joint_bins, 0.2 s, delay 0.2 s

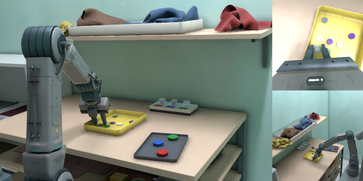R joints -15 7 7 118 -4 26 5, 529 179 20, 47 16 -87, 33 -94 0, 27. Torso joints 279. Base. Camera -459 -610 451, 83 51 -24, 51 -86 -6

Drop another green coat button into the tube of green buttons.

128 128 128 128 128 128 129 45 128 128 128 128
